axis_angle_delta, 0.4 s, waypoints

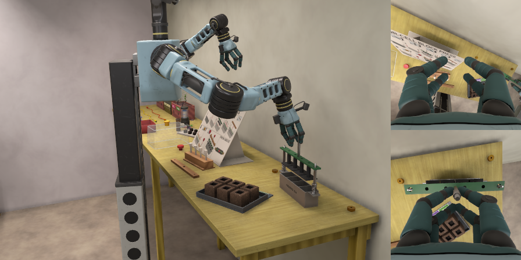R 535 -217 225, 29 1 -96, 12 -99 2, 3, tips 18 -9 130, 19 10 131, -19 5 130, -19 -5 130. L 399 286 473, 32 5 -95, 59 -79 16, 29, tips 18 23 131, 19 -23 131, -19 -23 131, -19 23 131. Base. Camera 62 -1547 622, 7 97 -24, 100 -8 -4

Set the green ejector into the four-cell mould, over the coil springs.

right position: 0.1 -0.1 -0.9; rotation: 0.08 -0.99 0.08 0.1; gripper: 0.0; thumb: 0.0 2.1 -1.1; index: 0.0 -3.3 -2.3; middle: 0.0 -2.9 -2.1; ring: 0.0 2.9 -2.1
left position: 0.0 0.0 0.0; rotation: -0.98 -0.17 0.07 0.1; gripper: 2.9; index: 0.0 0.0 0.0; middle: 0.0 0.0 0.0; ring: 0.0 0.0 0.0
base: 0.0 0.0 0.0
